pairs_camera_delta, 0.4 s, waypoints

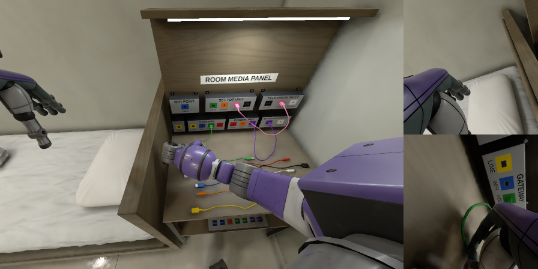R 14 111 690, 64 58 50, 17 -74 65, 0, tips 17 42 108, 19 53 109, 7 45 62, -10 44 55. L -321 -23 286, 0 70 72, 45 64 -62, 96, tips 15 12 123, 21 -106 124, 4 -106 125, -13 -107 122. Base. Head -27 46. Camera 1376, 0 -70 -72

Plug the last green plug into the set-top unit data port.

R: position x=+1 y=+0 z=+0 rotation rx=+0.2 ry=+0.3 rz=+0.3 grip=+8 thumb thumb_x=+0 thumb_y=-14 thumb_z=-1 index index_x=-2 index_y=+12 index_z=-1 middle middle_x=-1 middle_y=-2 middle_z=+10 ring ring_x=+0 ring_y=-3 ring_z=+9 | L: position x=-1 y=-1 z=+0 rotation rx=-0.2 ry=-0.1 rz=+0.0 | base forward=+0 left=+0 turn_left=+0.0
